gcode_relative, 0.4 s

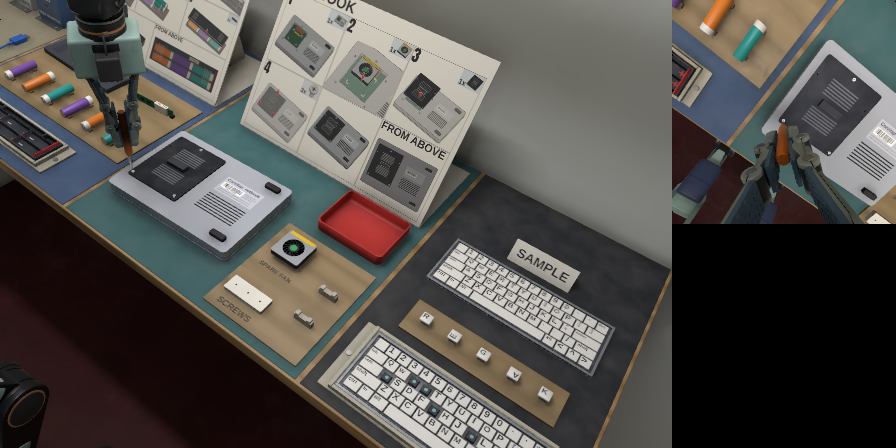R 457 81 116, 0 0 -100, 81 -58 0, 11. Base. Camera 21 -596 739, 59 35 -73, 59 -80 9

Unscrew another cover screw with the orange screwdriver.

G91 G1 X-1.0 Y3.0 Z-0.3 A0.1 B-0.4 C-51.3 S6.0
